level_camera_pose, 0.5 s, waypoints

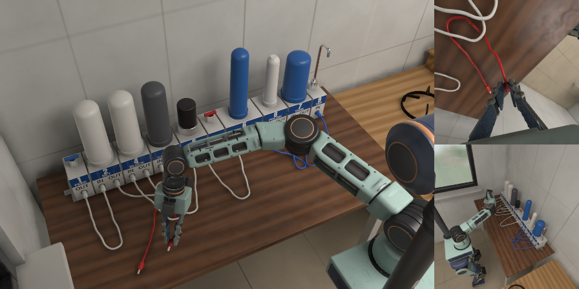R -148 1193 710, -9 95 -29, 97 1 -25, 15. Base. Camera 1298, -1 74 68, 100 1 0
R463798428491595471597501475015 B500500500

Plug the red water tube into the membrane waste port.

R490775456476595480565500424000
